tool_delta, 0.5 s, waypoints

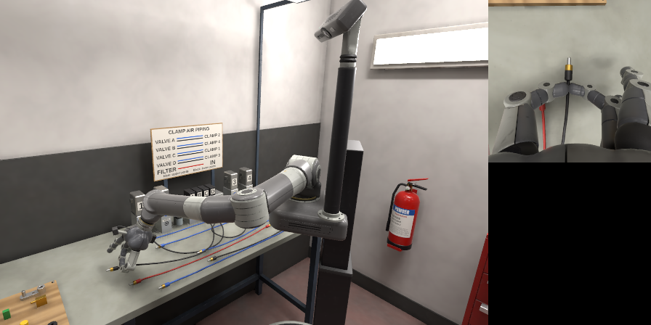R -447 666 916, -49 86 -15, -48 -12 87, 0, tips 0 -14 159, 30 99 175, 0 7 162, -30 103 173. Base. Camera 720, 1 27 96, 100 -2 0

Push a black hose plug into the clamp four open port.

R500499500t500511493i500498500m500481487r500504498
